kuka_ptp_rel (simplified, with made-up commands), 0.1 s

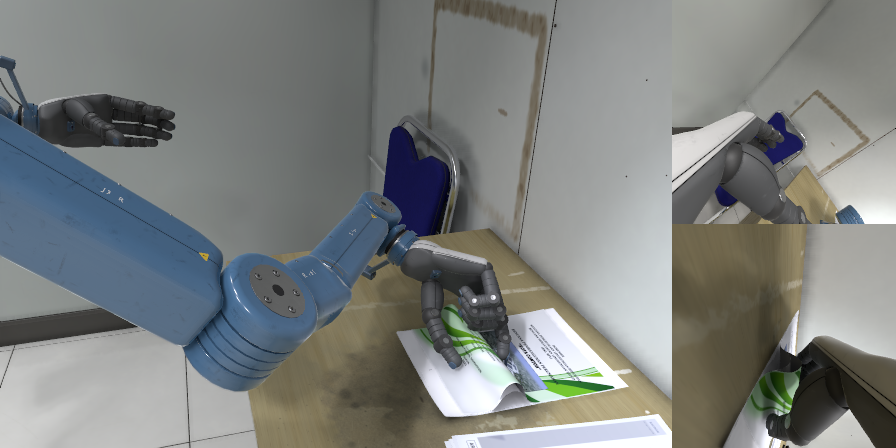R joints 36 40 -45 74 -9 -101 36, 695 -648 765, -53 -64 -55, 78 -63 -1, 38, tips 20 25 177, 21 107 178, 9 62 105, -14 57 94, -30 56 84. L joints -2 23 -15 133 29 -43 83, 622 50 1024, 31 -93 -19, -94 -32 6, 136, tips 21 15 175, 30 -148 177, 6 -149 178, -18 -150 173, -40 -147 146. Torso joints 392. Camera -53 -932 1380, 71 54 -45, 60 -80 0

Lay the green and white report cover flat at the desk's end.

R: PTP_REL {A1 0.07, A2 -0.02, A3 0.00, A4 -0.16, A5 0.01, A6 0.12, A7 -0.04}
R: GRIP(34.0)
R: SET_thumb({thumb_x -0.1, thumb_y -8.8, thumb_z 0.0})
R: SET_index({index_x 0.1, index_y 2.6, index_z 0.0})
